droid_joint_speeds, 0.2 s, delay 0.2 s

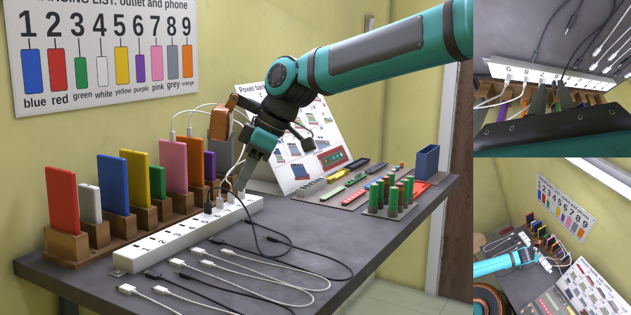R joints -1 -7 114 21 55 -50, 647 80 99, 33 30 -89, -67 74 1, 23. Base. Camera -55 753 384, 71 -67 -23, -69 -73 -1

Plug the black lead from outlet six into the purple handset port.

[-0.12, -0.16, 0.28, -0.55, -0.71, 1.24, 0.79, 0.000, 0.000, 0.00]
